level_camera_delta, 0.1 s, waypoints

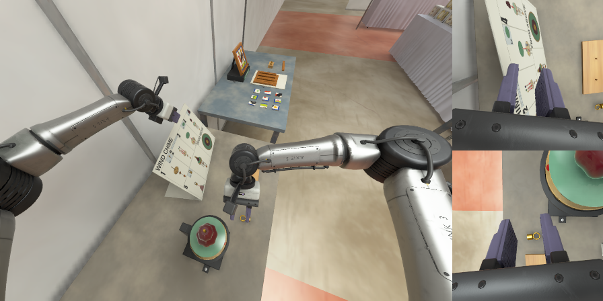R 42 470 123, -3 82 -57, -98 8 16, 32. L -213 396 473, 25 84 48, 89 0 -46, 25. Base. Camera 748, 0 79 61, 100 0 0

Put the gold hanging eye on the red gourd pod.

R511528506497472499500 L500500500500501500501 B500500500
